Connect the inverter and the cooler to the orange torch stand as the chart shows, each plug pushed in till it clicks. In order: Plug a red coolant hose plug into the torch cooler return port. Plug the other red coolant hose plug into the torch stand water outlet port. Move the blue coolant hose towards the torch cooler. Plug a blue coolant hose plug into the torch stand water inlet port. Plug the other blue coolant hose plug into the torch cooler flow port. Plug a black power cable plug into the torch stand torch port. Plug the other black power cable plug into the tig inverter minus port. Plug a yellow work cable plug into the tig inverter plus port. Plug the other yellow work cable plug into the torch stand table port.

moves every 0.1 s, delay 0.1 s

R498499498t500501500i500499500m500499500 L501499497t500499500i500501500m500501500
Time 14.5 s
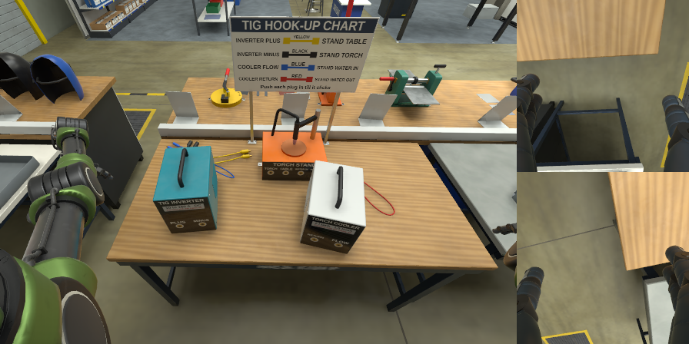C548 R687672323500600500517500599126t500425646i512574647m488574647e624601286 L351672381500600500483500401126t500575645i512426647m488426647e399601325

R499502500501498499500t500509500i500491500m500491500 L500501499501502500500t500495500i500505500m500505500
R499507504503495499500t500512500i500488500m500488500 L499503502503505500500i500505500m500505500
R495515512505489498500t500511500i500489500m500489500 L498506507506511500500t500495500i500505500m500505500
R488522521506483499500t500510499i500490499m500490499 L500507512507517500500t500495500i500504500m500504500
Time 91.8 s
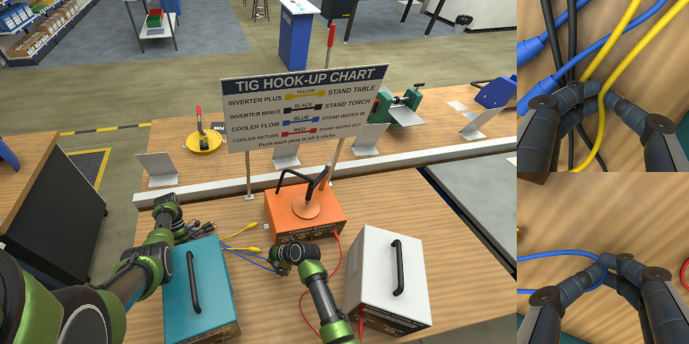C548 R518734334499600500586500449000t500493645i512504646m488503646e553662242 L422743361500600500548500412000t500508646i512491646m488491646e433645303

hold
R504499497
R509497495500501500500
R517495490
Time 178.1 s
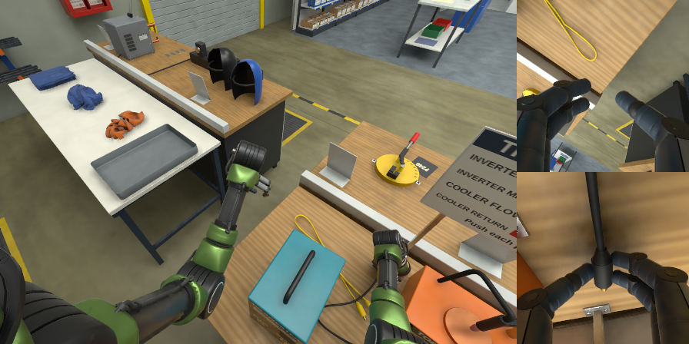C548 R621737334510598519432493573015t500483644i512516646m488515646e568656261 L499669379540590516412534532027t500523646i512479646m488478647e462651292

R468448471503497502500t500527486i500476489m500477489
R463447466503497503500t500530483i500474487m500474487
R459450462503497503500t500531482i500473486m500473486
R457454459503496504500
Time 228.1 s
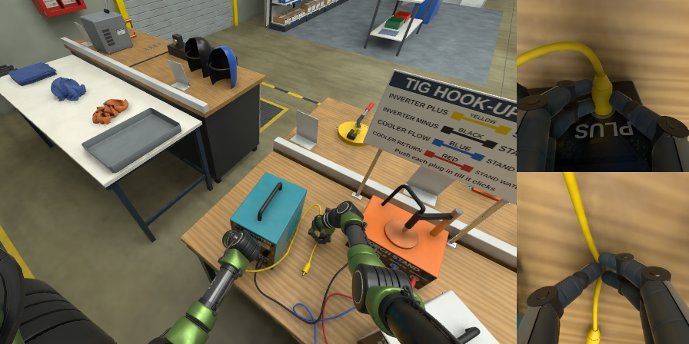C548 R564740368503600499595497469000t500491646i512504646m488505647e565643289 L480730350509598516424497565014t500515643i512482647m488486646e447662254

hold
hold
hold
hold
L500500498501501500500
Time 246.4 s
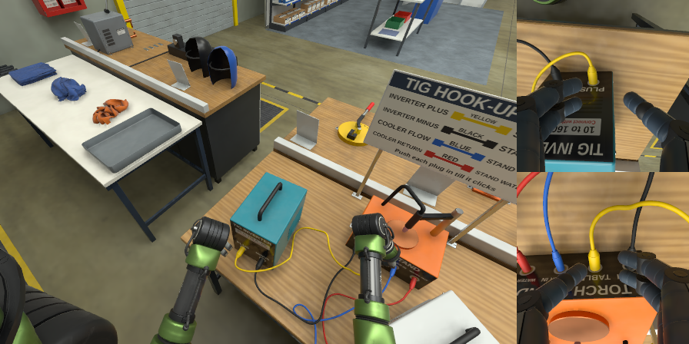C548 R598706333513598518418501557035t500473645i512526647m488526647e559660250 L464693339517597515422504563044t500531645i512470646m488470647e443662242

R490484493501500500500 L498490488
R496493497
hold
L500499499
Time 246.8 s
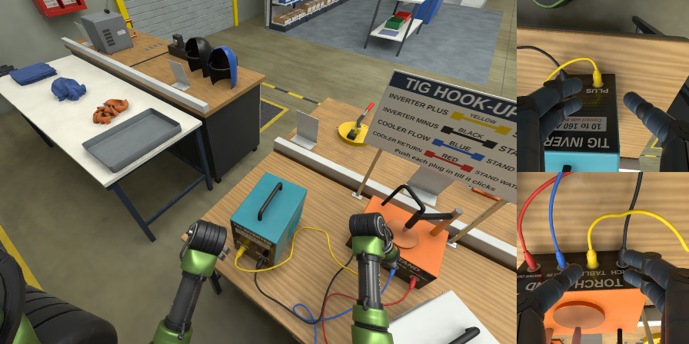C548 R594700331514597519418500557044t500469645i512530647m488530647e557661247 L464689336517598515422504563044t500531645i512470646m488470647e442661239

hold
hold
hold
hold
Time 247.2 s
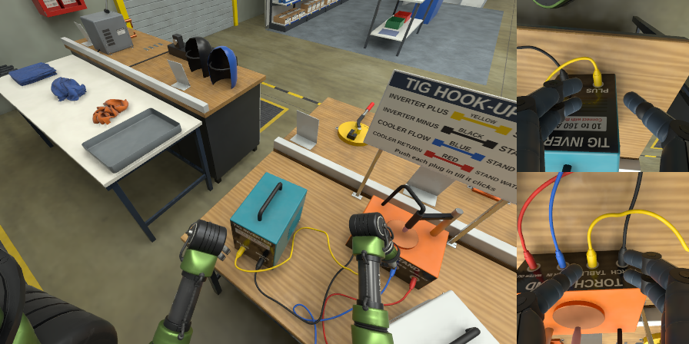C548 R594700331514597519418500557044t500469645i512530647m488530647e557661247 L464689336517598515422504563044t500531645i512470646m488470647e442661239

hold
hold
hold
hold
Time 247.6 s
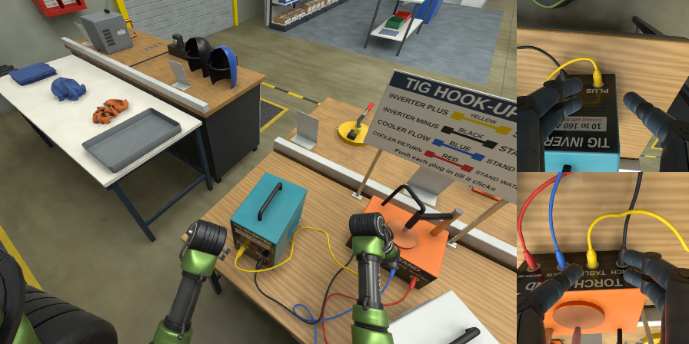C548 R594700331514597519418500557044t500469645i512530647m488530647e557661247 L463689336517598515422504563044t500531645i512470646m488470647e442661239

hold
hold
hold
hold
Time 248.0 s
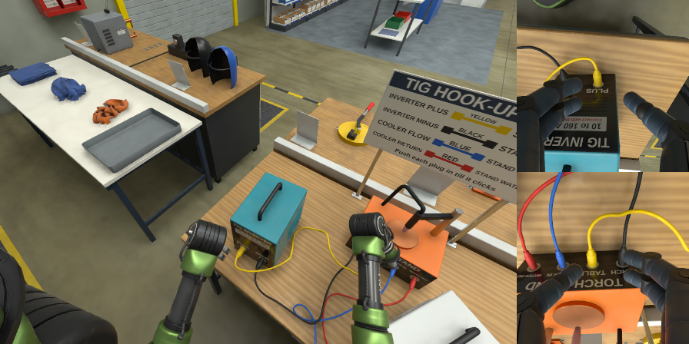C548 R594700331514597519418500557044t500469645i512530647m488530647e557661247 L464689336517598515422504563044t500531645i512470646m488470647e442661239

done
